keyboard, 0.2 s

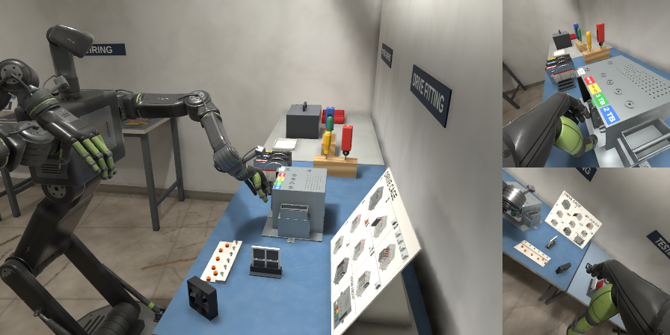R -364 297 767, 0 100 0, 98 0 -21, 96, tips 15 -12 123, 21 106 124, 4 106 125, -13 107 122, -28 104 102. L 36 560 1164, 44 89 -9, -22 1 -98, 32, tips 15 -23 124, 20 -70 125, 4 -70 125, -13 -71 122, -27 -73 109. Base. Camera 676, -1 37 93, 100 3 0

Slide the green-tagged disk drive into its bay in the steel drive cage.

L> a9 r2 w2 index 1 1 0
